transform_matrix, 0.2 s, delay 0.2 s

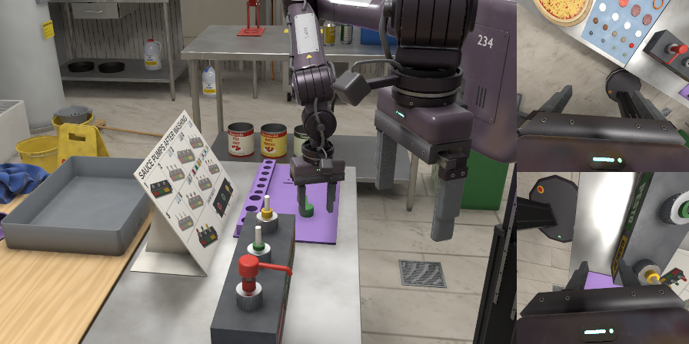R 343 -188 981, 0 0 -100, 99 -11 0, 53. L 456 344 1296, 0 0 -100, 0 -100 0, 110. Base. Camera 774 817 1601, -26 -86 -44, -96 29 -2
right matrix: 0.111 0.994 0.000 0.343 0.994 -0.111 -0.002 -0.188 -0.002 0.001 -1.000 0.981; gripper: 0.053
left matrix: 1.000 0.000 -0.002 0.456 0.000 -1.000 -0.002 0.344 -0.002 0.002 -1.000 1.296; gripper: 0.110
base: 0.000 0.000 0.000

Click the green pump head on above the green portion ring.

right matrix: 0.352 0.936 0.000 0.279 0.936 -0.352 -0.001 -0.263 0.000 0.000 -1.000 0.944
left matrix: 1.000 0.000 -0.003 0.456 0.000 -1.000 -0.001 0.343 -0.003 0.001 -1.000 1.297
